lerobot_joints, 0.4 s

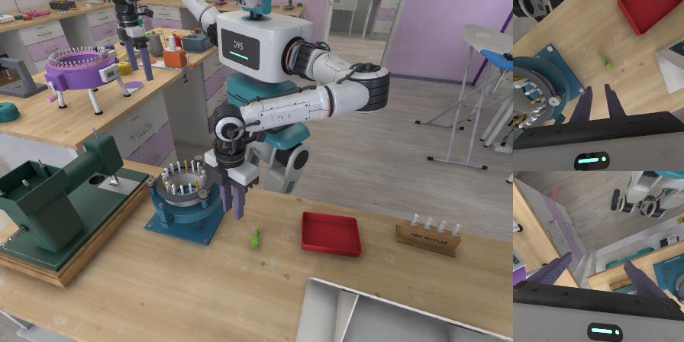R joints -16 126 26 114 -56 81 -146, 375 -333 303, 0 0 -100, 0 100 0, 128. L joints 108 62 -114 95 97 -81 39, 471 372 159, 0 0 -100, -14 99 0, 30. Torso joints 374. Base. Camera 744 759 685, -52 -57 -64, -75 66 2
{"right_j1.pos": -16.0, "right_j2.pos": 126.0, "right_j3.pos": 25.5, "right_j4.pos": 113.8, "right_j5.pos": -56.1, "right_j6.pos": 81.4, "right_j7.pos": -145.7, "right_grip.pos": 100, "left_j1.pos": 107.8, "left_j2.pos": 62.3, "left_j3.pos": -113.8, "left_j4.pos": 95.4, "left_j5.pos": 97.3, "left_j6.pos": -81.3, "left_j7.pos": 39.0, "left_grip.pos": 24, "t1.pos": 374.0, "forward.pos": 0.0, "left.pos": 0.0, "turn_left.pos": 0.0}

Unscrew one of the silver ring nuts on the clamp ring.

{"right_j1.pos": -16.0, "right_j2.pos": 125.9, "right_j3.pos": 25.5, "right_j4.pos": 113.7, "right_j5.pos": -56.1, "right_j6.pos": 81.5, "right_j7.pos": -145.7, "right_grip.pos": 100, "left_j1.pos": 106.7, "left_j2.pos": 47.8, "left_j3.pos": -108.9, "left_j4.pos": 83.1, "left_j5.pos": 101.8, "left_j6.pos": -85.2, "left_j7.pos": -4.1, "left_grip.pos": 24, "t1.pos": 373.7, "forward.pos": -0.1, "left.pos": 0.0, "turn_left.pos": 0.0}
